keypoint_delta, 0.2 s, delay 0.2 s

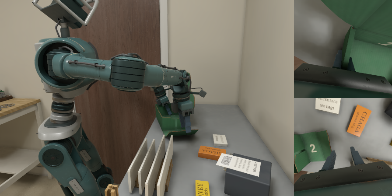R 147 334 750, 14 99 1, 18 -1 -98, 46. L 124 413 1159, 38 92 4, 11 0 -99, 9. Base. Camera 434, -1 26 97, 100 4 0

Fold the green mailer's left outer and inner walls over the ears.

R504506492505499500495499498 L500508500502500504502500495 B500500500
